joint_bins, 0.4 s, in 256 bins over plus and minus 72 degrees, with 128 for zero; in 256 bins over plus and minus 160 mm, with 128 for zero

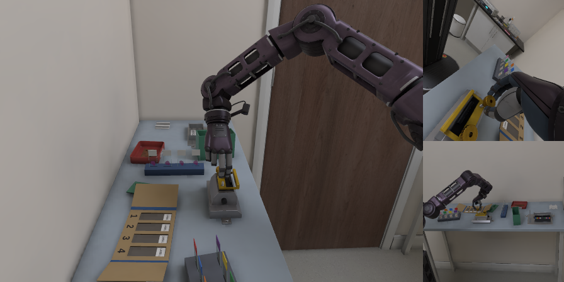R joints -43 134 -5 81 3 66 55, 430 -357 112, 0 0 -100, 1 100 0, 18, tips 12 24 104, 20 55 105, 5 55 105, -9 36 47, -18 35 42. Torso joints 636. Base. Camera 518 272 476, -8 -91 -41, -100 8 3

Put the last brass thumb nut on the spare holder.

124 127 130 128 128 126 126 10 128 129 128 128 128 128 128 127 128 128 128 128 128 128 128 128 128 128 128
